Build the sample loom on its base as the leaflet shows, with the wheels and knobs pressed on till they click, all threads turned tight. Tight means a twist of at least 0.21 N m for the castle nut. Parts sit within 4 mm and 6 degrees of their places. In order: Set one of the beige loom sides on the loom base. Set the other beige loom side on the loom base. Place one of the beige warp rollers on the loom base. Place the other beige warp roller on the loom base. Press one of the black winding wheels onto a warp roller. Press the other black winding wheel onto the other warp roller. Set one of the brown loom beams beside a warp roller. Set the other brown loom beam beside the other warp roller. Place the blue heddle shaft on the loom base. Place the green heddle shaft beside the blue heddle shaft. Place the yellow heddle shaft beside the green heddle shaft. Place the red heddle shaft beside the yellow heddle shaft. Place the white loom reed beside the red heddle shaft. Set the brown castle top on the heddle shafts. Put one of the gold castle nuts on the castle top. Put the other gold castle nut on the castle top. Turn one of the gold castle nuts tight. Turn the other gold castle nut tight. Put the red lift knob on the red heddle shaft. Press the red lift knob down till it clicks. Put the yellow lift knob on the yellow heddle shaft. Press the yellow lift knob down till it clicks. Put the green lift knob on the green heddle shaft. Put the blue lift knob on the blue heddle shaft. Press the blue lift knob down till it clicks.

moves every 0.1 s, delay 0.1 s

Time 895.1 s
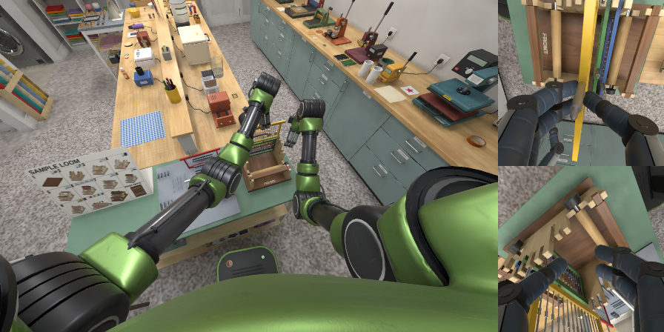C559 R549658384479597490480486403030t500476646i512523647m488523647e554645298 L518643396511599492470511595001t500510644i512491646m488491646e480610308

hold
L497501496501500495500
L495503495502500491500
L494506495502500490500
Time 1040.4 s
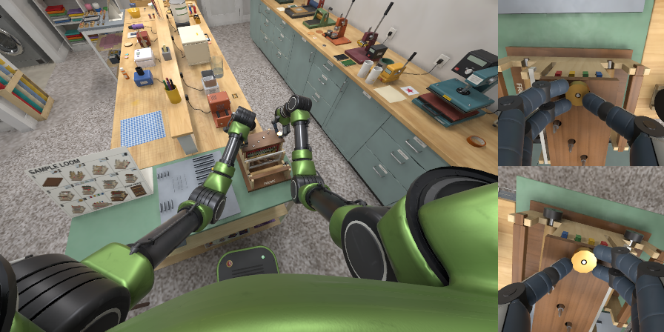C558 R541669408500600500562500422022t500482644i512522647m488519647e552638310 L492668391500600501476499597013t500510640i512478646m488482647e466632295

Rt500498500i500501500m500503500 Lt500505501
Rt500497501 Lt500504501i500502499
Rt500496501
R499499499500498500500m500501500 L499500498500498500500i500502500
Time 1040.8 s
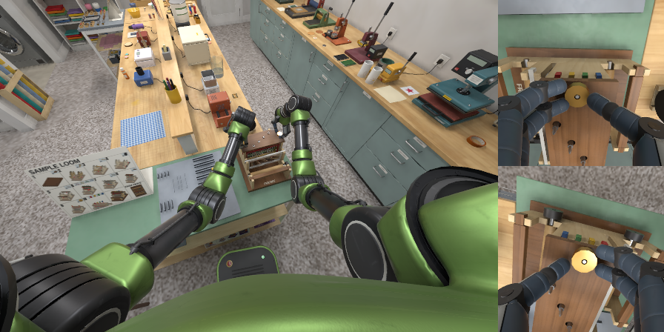C558 R541669408500600500562500421028t500479644i512525647m488523647e553638310 L491668391500600500476500597020t500516641i512477646m488480646e466632295

R499500498500488500500 L499501498500488500500t500499500
R500500498500477500500t500498501 L499501498500477500500
R500500498500468500500 L499501498500468500500t500498500
R500500499500465500500t500503500i500495499m500496500 L499501498500465500500t500509504i500502501m500498501
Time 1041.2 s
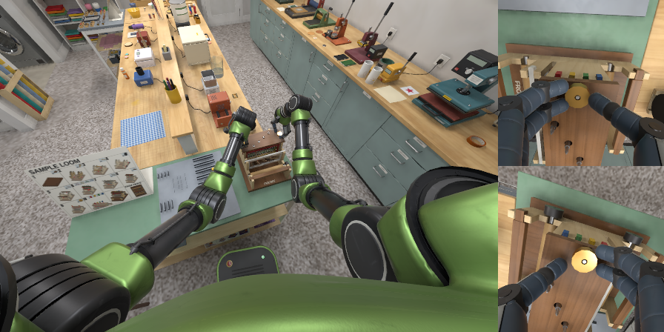C558 R541669407500600500569500427031t500476645i512525647m488524647e553637311 L492669391501600500467500594020t500516641i512478646m488480646e467632295

R500499499500473500500t500505500i500494500m500495500 L499500498500473500500i500503501
Rt500505500i500494500m500495500 Lt500501501i500503499m500503499
Rt500505500i500495500m500495500 Lt500485495i500511496m500513496
Rt500505500i500499500m500500499 L499498499500497501500t500473488i500519492m500522492
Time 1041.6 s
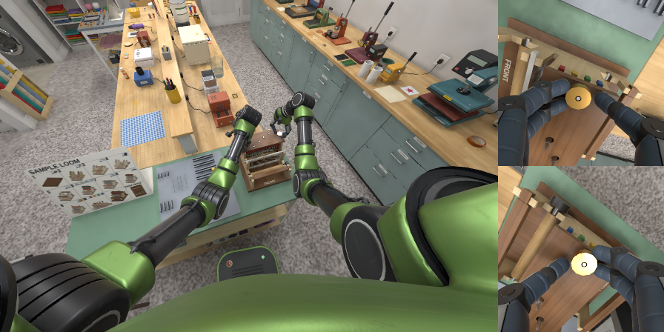C559 R542669407500600500587500450025t500478646i512521647m488520647e554635314 L491669391501600500441500581027t500523645i512480647m488478647e469629297

Rt500503499i500496499m500497499 Lt500475488i500521491m500521491
Rt500514494i500487495m500488496 L499498499t500482492i500515494m500516494
Rt500524487i500477490m500478491 Lt500480491i500519493m500519493
R499498498500502500500t500529483i500473487m500474488 L499498499501502500500t500477489i500521491m500521491
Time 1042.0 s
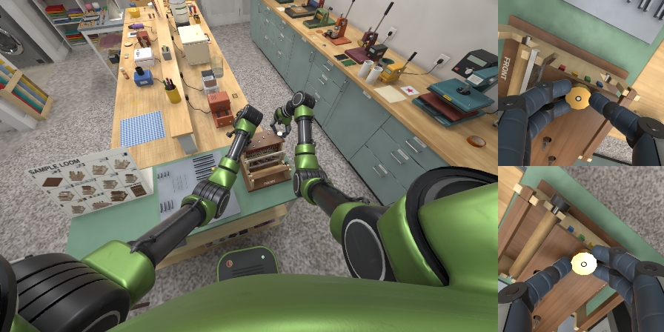C559 R542669407500600500588500453019t500483645i512519647m488518646e555634315 L491669391500600500438500579018t500517643i512482645m488483645e470628298

R499498499500511500500i500474488m500476489 L499498499501512500500t500474487i500523490m500523490
R499498499501522500500i500474488m500476489 L499498499500523500500
R499497499501532500500 L498498499500532500500i500524490
R499497499501535500500 L498498499500535500500
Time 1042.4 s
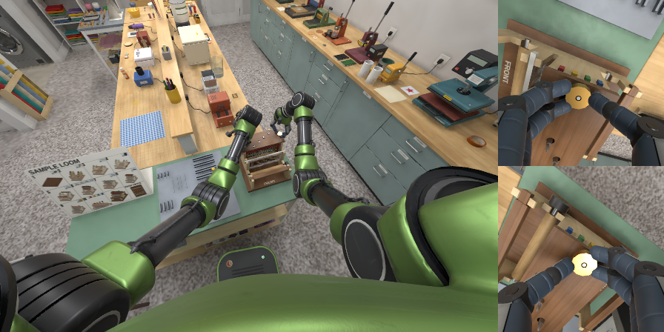C559 R542669407500600500584499446015t500485644i512517646m488517646e554635313 L492669391500600500446500584017t500516643i512482645m488484645e469629296

R498497498501528500500 L498498499501527500500
R498497498
Li500526488m500520491
hold
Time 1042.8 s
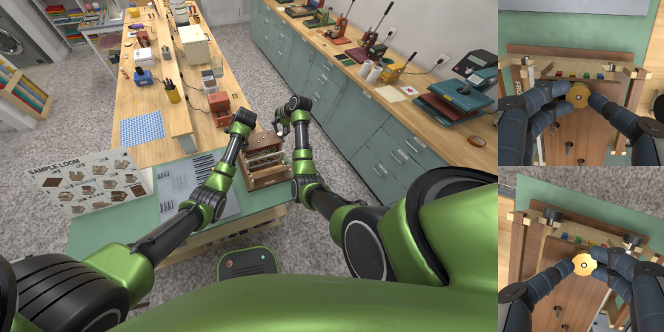C559 R542669407500600500565500424015t500485644i512517646m488517646e553638310 L492669391500600500471500596016t500516642i512481646m488486645e466632294

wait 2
Rt500521489i500480492m500481492
Rt500507497i500493498m500493498
Rt500499500i500501500m500501500
Rt500498500i500502500m500502500
Rt500498500i500503500m500503500
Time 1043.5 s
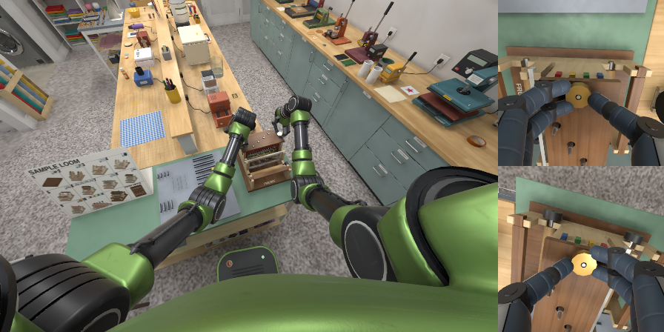C559 R541669407501600500562500422018t500483644i512518647m488518646e552638310 L492669391500600500474500597015t500516642i512481646m488486645e466632294

Rt500497500i500503500m500503500
Ri500503500
Ri500502499
hold
hold
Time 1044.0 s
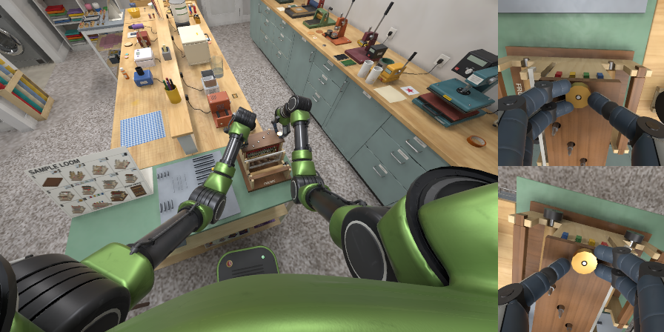C559 R541669407500600500562500421026t500479644i512523646m488522646e552638310 L492669391500600500474500597015t500516642i512481646m488486645e466632294

R499499498500498500500
R499499498500489500500
R499499498500477500500
R500499498500468500500t500498501i500500501m500501500
R500499498500465500500t500501501i500498501m500496500
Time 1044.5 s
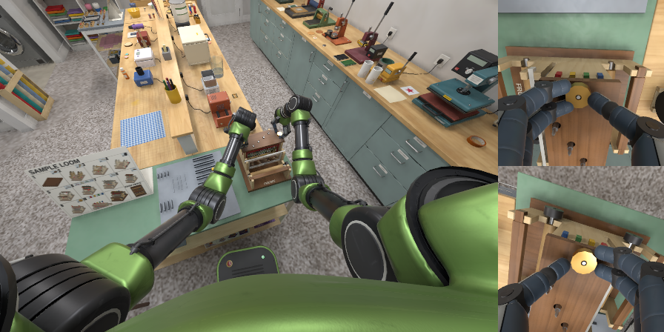C558 R541669407500600500568500427026t500479644i512523646m488522646e553638311 L492669391500600500474500597015t500516643i512481646m488486645e466632294

R499498498500473500500t500502501i500491500
Rt500503501i500495500m500495500
Rt500504500i500495500m500495500 Lt500476488m500519491
R498499499500497501500t500505499i500496499m500496499
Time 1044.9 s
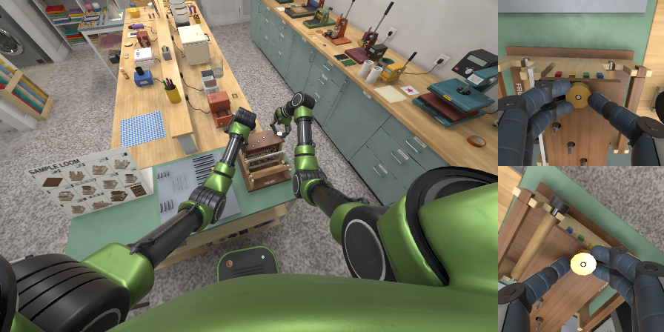C559 R542669407500600500587500451022t500480645i512519647m488519647e554635314 L492669391500600500474500597015t500516642i512481646m488486645e466632294

Rt500517492i500485494m500487495
R499499499t500522489i500480492m500482493
Rm500483493
R499498499500502500500t500521490i500480492m500482493
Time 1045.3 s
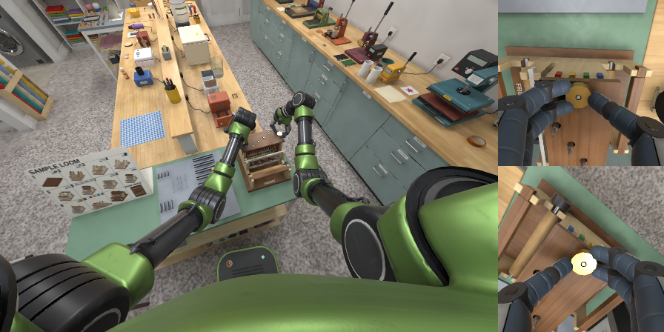C559 R541669407500600500588500453018t500483644i512519646m488518646e554635314 L492669391500600500474500597015t500516643i512481646m488486645e466632294

R499498499500512499500
R499498499500523499500
R499498499500532500500
R499498499501535500500t500524488i500478491m500479491
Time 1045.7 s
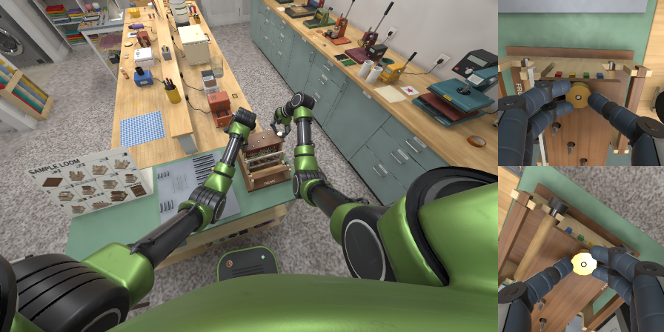C559 R542669407500600500582499442017t500483644i512518646m488518646e554635314 L492669391500600500474500597015t500516643i512481646m488486645e466632294

R498498498501527500500t500526486i500477490m500477490
R498498498501517500500t500529484i500476489m500474488 Li500527487
hold
hold
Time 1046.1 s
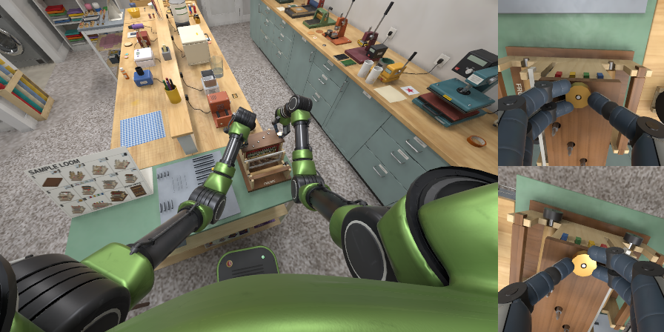C559 R542669407500600500563500423015t500484644i512516646m488518646e552638310 L492669391500600500475500597015t500516643i512481646m488486645e466632294

Rt500528485
hold
Rt500522490i500482493m500480492 Lt500482492i500521491m500515494
Rt500508497i500494498m500493498 Lt500494498i500507498m500505499
Rt500499500i500501500m500501500 Lt500501500i500499500m500499500
Rt500498500i500502500m500502500 Lt500502500i500498500m500498500
Rt500497500i500503500m500503500 L497499499500501500500t500503500i500498500m500497500
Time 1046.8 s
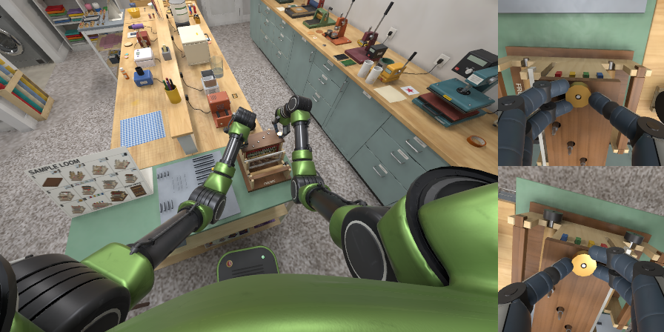C559 R542669408500600500562500422019t500483644i512517646m488520647e552638310 L492669391500600500475500597019t500517643i512478646m488484646e466632294

Rt500497500i500504500m500503500
Rt500497500 Lt500501500
R498499498 Lt500499500m500500499
Ri500501499 Lm500501499
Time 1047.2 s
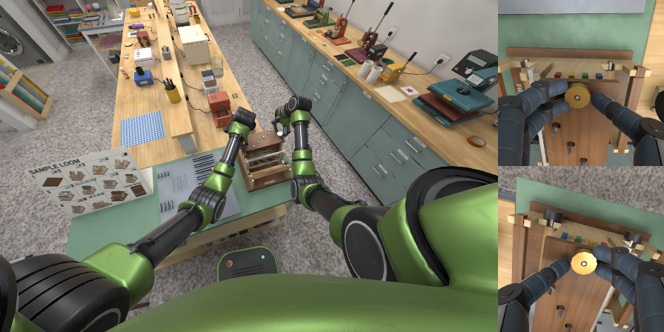C558 R542669407500600500562500421026t500479644i512522647m488523647e553638310 L492669391500600500475500597023t500519643i512477646m488481646e466632295

hold
Lm500502499
Rt500501500
hold
Ri500499500 Lm500502499
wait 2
R498490498501497499500i500500501m500498499 L497490497501497499500t500503502i500502500m500499501
R495482496502492497500t500508498i500494499m500491498 L495482496501492497500t500493498i500510497m500507498
R488479492504481493500t500517494i500486496m500484495 L487481491502481494500t500481492i500518494m500516495
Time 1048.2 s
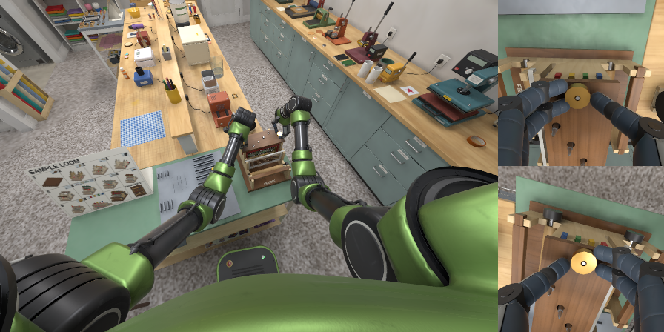C558 R542669407500600500562500422026t500479644i512522646m488523647e553638310 L491669391500600500475500597023t500519643i512477646m488481645e466632294

R479483486507470489500t500521491i500482494m500482494 L478486486503469491500t500474486i500522491m500522491
R469489479509460486500t500492503i500503502m500505502 L467495480504459490500t500482491i500516494m500517494
R461492474510455485500 L459501476505453489500t500517509i500488506m500487506
R454494470510452485500i500511504 L452507473505450489500t500519509i500486506m500485506
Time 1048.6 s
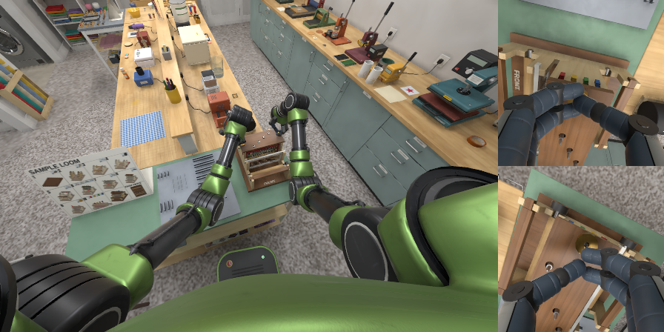C559 R537664404509599507580498440000t500495639i512509643m488508643e550639309 L487664388507600504451500587000t500500635i512495640m488496640e464635292

R450495467509451484500 L448511471506449489500t500518509
R448497465509450485500 L445513471506448489500t500508503
R446498464510450485500 L444515470507449488500
R446500462510450486500 L442516469508449487500
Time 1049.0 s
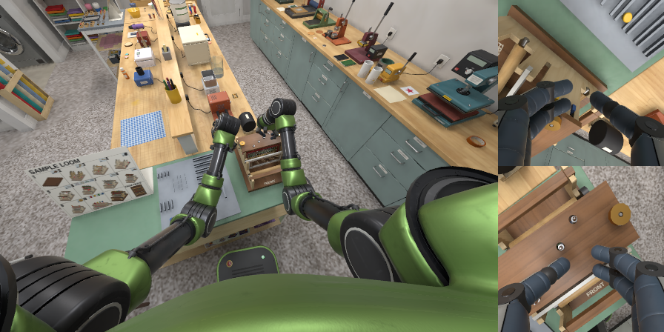C558 R525662397516596522597488479023t500479645i512520647m488520647e545643302 L474667382514598514417503556019t500518645i512483646m488482646e458642284

R446502462510450486500 L442518468508450487500
R447506462511450485500 L442518468509450486500
R447510463511451485500 L443518468510450486500
R447515464511451485500 L444518468511450485500
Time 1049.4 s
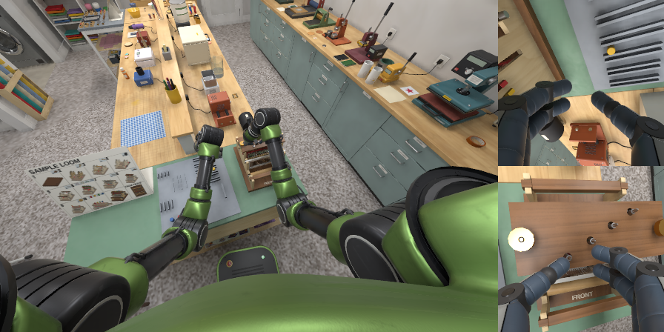C558 R507663385513589544589470534024t500479645i512520647m488520647e540647294 L455672372515593533401516500022t500520646i512482646m488481646e451648274

R448520466512451485500 L444517467512451484500
R450524466512451485500 L445516467512451483500
R451527467512451485500 L446515467513452483500
R452528467511450485500 L447514467513452482500
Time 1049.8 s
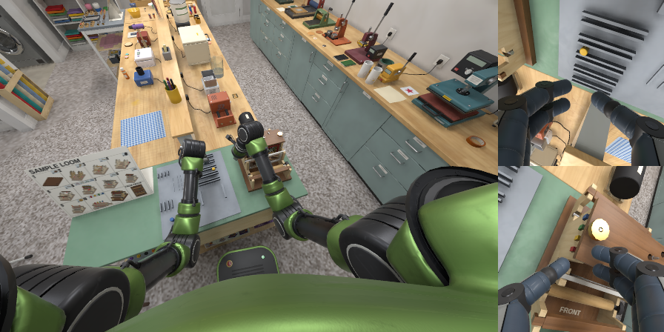C558 R491668376500581558556451567024t500479645i512520647m488520647e538650285 L438678363509586550418534455022t500520646i512482646m488481646e445653262

R454529467510450484500 L448513466513452482500
R455528468509450484500 L450511466512452481500
R457527468509450484500 L451509466512452481500
R458526468508450483500 L452507466511452480500
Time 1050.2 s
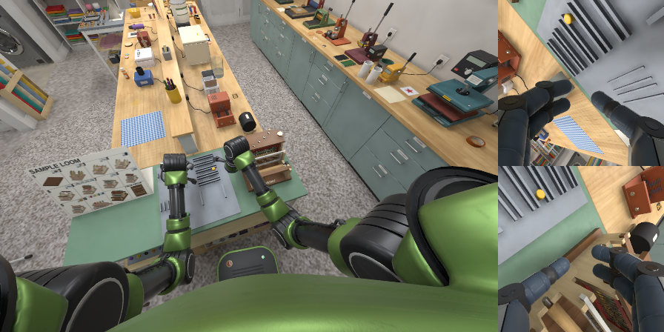C558 R476676366481576563507437578024t500479645i512520647m488520647e536651279 L421682354496578563457555429022t500520646i512482646m488481646e443655250

R459524467508450483500 L453506466511453479500
R460522467507451482500 L454503465510453479500
R461521467506451482500 L455502465510453478500
R462519466505451481500 L455500465509453478500
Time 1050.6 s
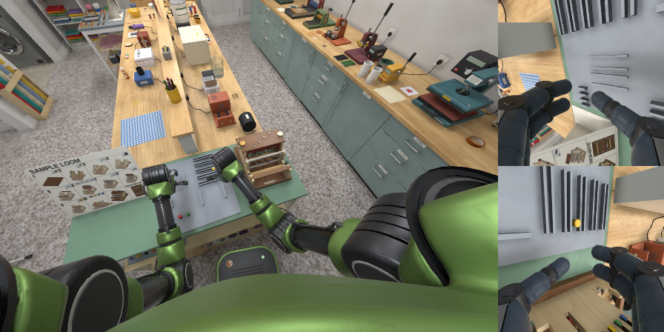C558 R464683358466575556463434566024t500479645i512520647m488520647e533651277 L408684345481573566501567426022t500520646i512482646m488481646e443656242

R463518466505451481500 L456499465509453477500
R463516466505451481500 L456498464510453477500
R463515466505451481500 L457496464510454477500
R464514465505450481500 L457496463511454477500
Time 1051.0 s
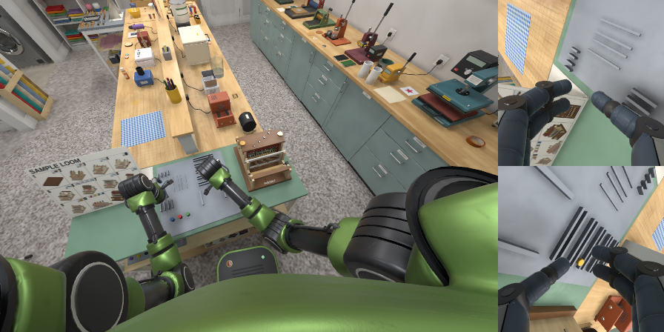C558 R452690348456580540425442532024t500479645i512520647m488520647e528650276 L394684335467573560550567446022t500520646i512482646m488481646e444656238

R463513465505450481500 L457495463511454476500
R464513465505450482500 L456495463512454476500
R464512465505450483500 L457494463513454477500
R464512465506450484500 L458494464513456478500
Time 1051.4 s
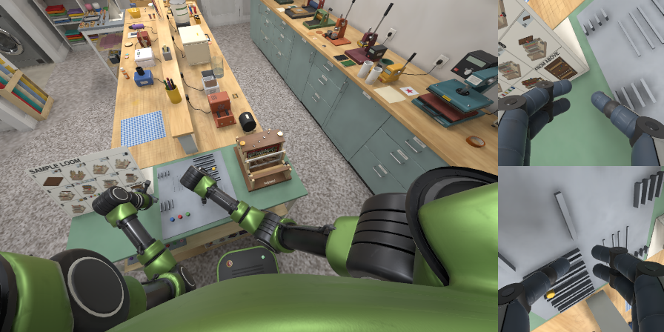C558 R441694337457588521410459485024t500479645i512520647m488520647e520647276 L380683324459576550583554486022t500520646i512482646m488481646e445656237

R465512465506450484500 L461494465513458479500
R465512466507450485500 L466494469512464482500
R466512466507450486500 L473495475510470486500
R466512467507449486500 L483496484507481491500
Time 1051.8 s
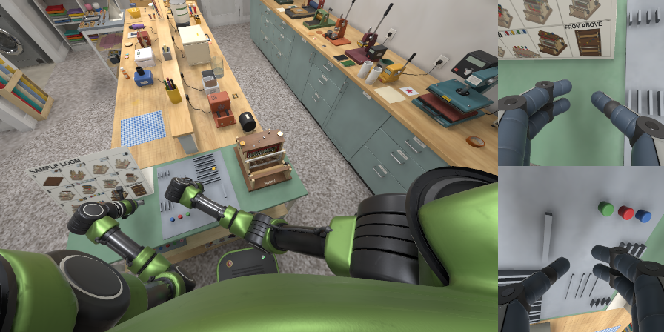C558 R428699325467594504429478433024t500479645i512520647m488520647e513644275 L366681312457581540588529538022t500520646i512482646m488481646e444656238

R468512468507449487500 L492498491
R470512471507449487500
R472511473507450487500 L500499498500498500500
R476511476507452487500
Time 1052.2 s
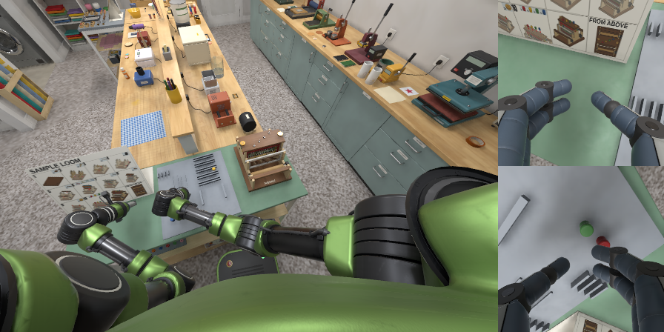C558 R418703316482598497472492404024t500479645i512520647m488520647e505641273 L362681308457582538583519553022t500520646i512482646m488481646e444656238

R480511480506455488500
R487513486505464491500
R492514491504475494500
R497511495502486497500
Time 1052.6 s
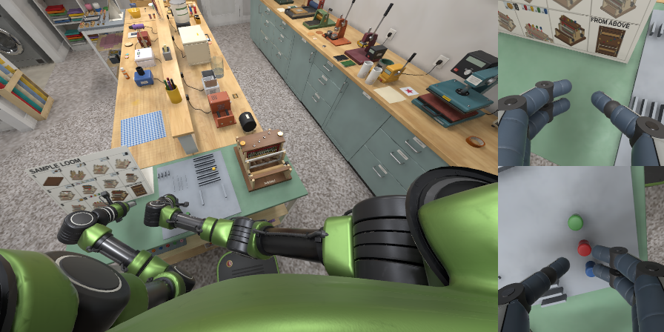C558 R412707309497600498519499402024t500479645i512520647m488520647e499637271 L362681308456582537582519554022t500520646i512482646m488481646e444656238

R499506498501493499500
hold
hold
hold
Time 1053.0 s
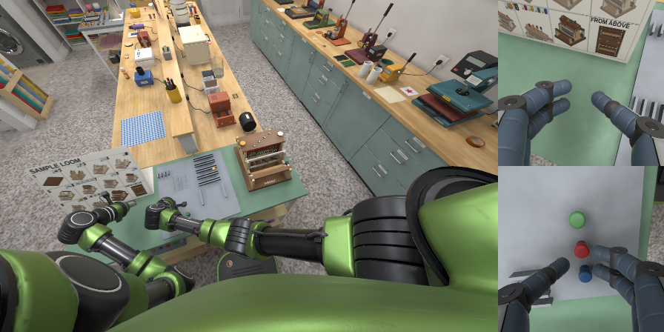C558 R411710308500600500531500405024t500479645i512520647m488520647e498636270 L362681308456582537582520554022t500520646i512482646m488481646e444656238

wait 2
R502499499
R503499499 L503499500
hold
R503499500
hold
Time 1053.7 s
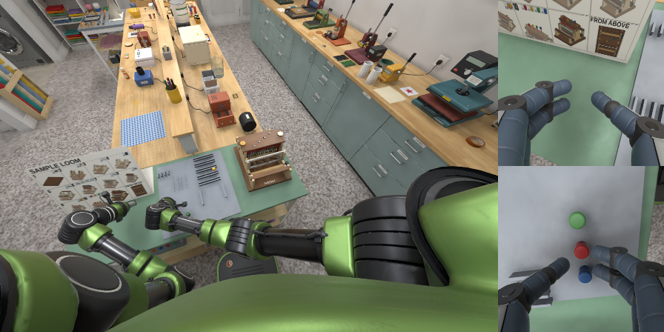C558 R411710308500600500531500405024t500479645i512520647m488520647e499637270 L362681308456582537582520554022t500520646i512482646m488481646e444656237

hold
hold
R501506499
R501513499
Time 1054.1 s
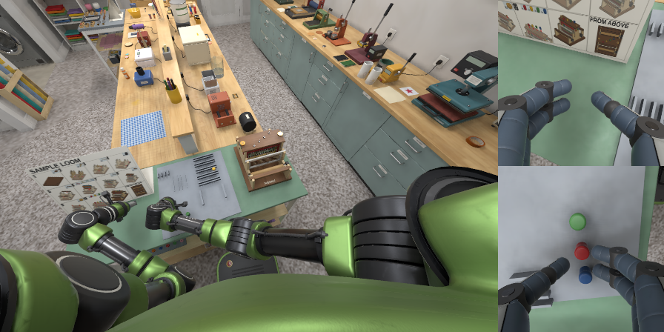C558 R411710309500600500531500405024t500479645i512520647m488520647e499637270 L362681308456582537582520554022t500520646i512482646m488481646e444656237

R501518499
R501519500
R502514500
hold
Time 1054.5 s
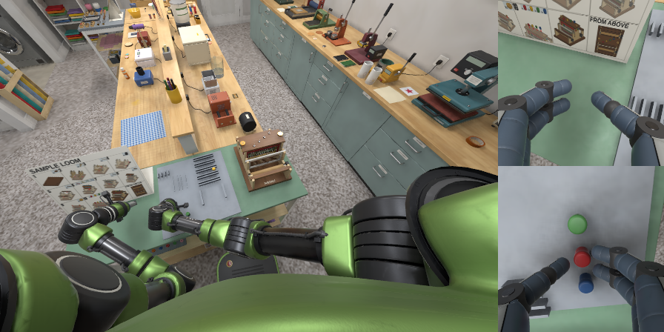C558 R411715309500600500531500405024t500479645i512520647m488520647e497636271 L362681308456582537582520554022t500520646i512482646m488481646e444656237

hold
Rt500504500i500495500m500496500
Rm500495500
Rt500504500i500495500m500495500
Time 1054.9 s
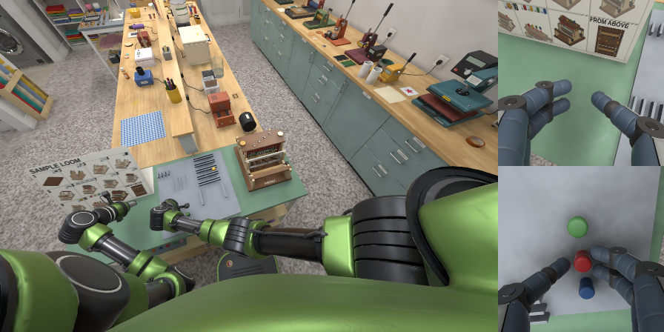C558 R411717309500600500531500405021t500481645i512518647m488519647e497635271 L362681308456582537582520554022t500520646i512482646m488481646e444656237

R501499499t500504500i500494500m500495500
Rt500504500i500495500m500495500
Rt500504500i500494500m500495500
Rt500503499i500496499m500497499
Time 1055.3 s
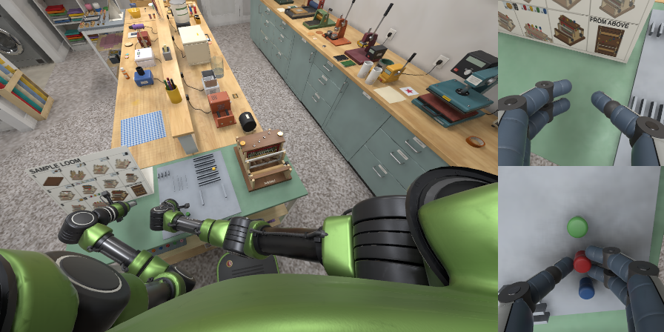C558 R411717309500600500531500405012t500484646i512513647m488514647e497635271 L362681308456582537582520554022t500520646i512482646m488481646e444656237

Rt500511495i500491496m500491496
Rt500519491i500485493m500486493
Rt500520490i500484492m500484493
Rt500520491i500484493m500484493
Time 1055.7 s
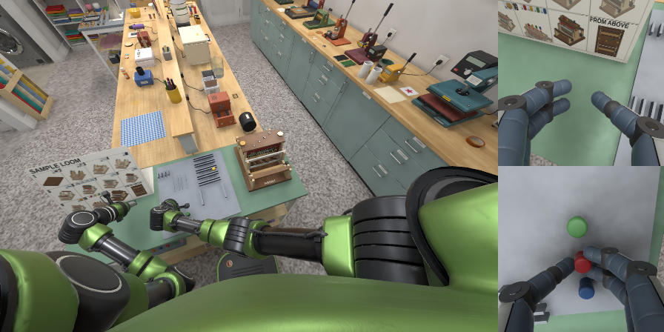C558 R411717309500600500531500405008t500486645i512511647m488512646e497635271 L362681308456582537582520554022t500520646i512482646m488481646e444656237

Rt500519491
hold
hold
R504487502500502500500
R509474508500506500500
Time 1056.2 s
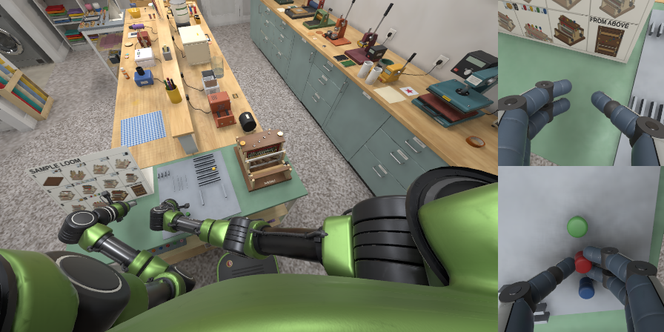C558 R411717309500600500531500405008t500487644i512511646m488512646e497635271 L362681308456582537582520554022t500520646i512482646m488481646e444656237

R522464521500512500500
R536460534499517499500
R548460546499520498500
R555461552499522498500
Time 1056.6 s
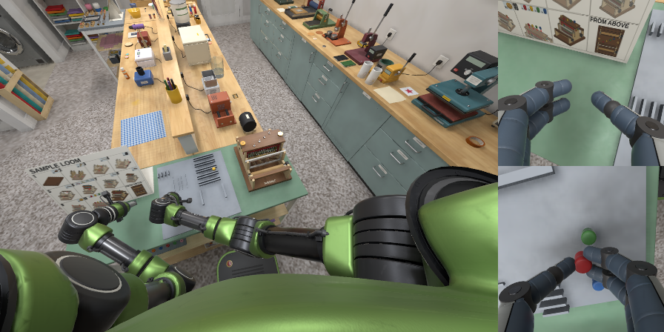C558 R418707316500600499519499402008t500487644i512511646m488512646e502639272 L362681308456582537582519554022t500520646i512482646m488481646e445656238

R559463555500522498500
R561463555500521498500
R562464555500520498500
R563465555500519498500
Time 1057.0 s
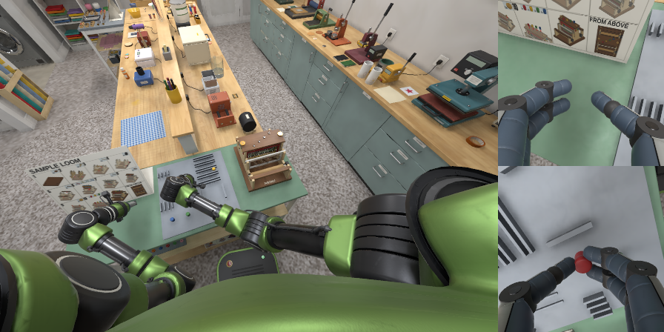C558 R435695332501600499497499400008t500487644i512511646m488512646e510643276 L362681308456582537582519554022t500520646i512482646m488481646e444656237

R564465554500518499500
R565465554501518499500
R566465552501518499500
R566464552501518499500
